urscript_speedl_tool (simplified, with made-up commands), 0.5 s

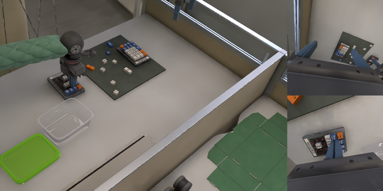R -154 1041 1040, 0 100 0, 66 0 -75, 3. L 278 802 1285, 0 100 0, -61 0 -79, 110. Camera 1088, 10 72 69, 99 -13 0

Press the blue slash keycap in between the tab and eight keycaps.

right: speedl(in_tool([0.036, 0.034, -0.041, 0.00, 0.00, -0.09]), a=5)
right: rq_move(199)
left: speedl(in_tool([0.002, 0.000, 0.001, 0.00, 0.00, 0.00]), a=5)
left: rq_move(0)
